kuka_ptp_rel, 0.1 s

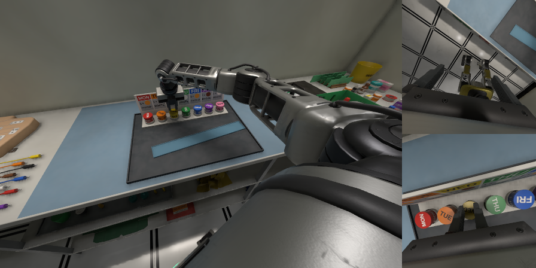R joints 77 33 -79 63 -117 76 -126, 632 -267 78, 32 -13 -94, -37 -93 0, 22. L joints 145 43 -104 113 -44 98 -112, 306 153 372, 0 0 -100, 0 -100 0, 110. Torso joints 406. Base. Head -37 46. Camera 106 -48 460, 56 -42 -72, -60 -80 0

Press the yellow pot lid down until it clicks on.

R: PTP_REL {A1 0.81, A2 1.99, A3 0.22, A4 4.87, A5 0.26, A6 2.27, A7 2.30}
